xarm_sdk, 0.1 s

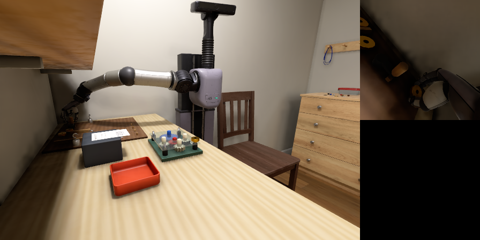R -88 -756 812, 0 0 -100, 13 -99 0, 23, tips 13 21 104, 20 56 105, 5 57 105, -8 35 48. Base. Camera 945 -478 1043, -92 32 -25, 33 95 0
arm.set_servo_cartesian([-87.5, -755.9, 811.8, 179.7, -0.1, 7.2])
arm.set_gripper_position(240)
arm.move_thumb(13.1, 20.9, 104.4)
arm.move_index(19.7, 55.6, 105.3)
arm.move_middle(4.7, 56.9, 105.2)
arm.move_ring(-8.2, 34.7, 47.9)
base.move(0.0, 0.0, 0.0)

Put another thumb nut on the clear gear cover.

arm.set_servo_cartesian([-82.4, -736.6, 825.7, 180.2, 0.2, 11.2])
arm.set_gripper_position(82)
arm.move_thumb(14.2, 34.8, 100.2)
arm.move_index(19.5, 48.6, 103.3)
arm.move_middle(4.7, 48.9, 102.2)
arm.move_ring(-8.1, 34.9, 47.7)
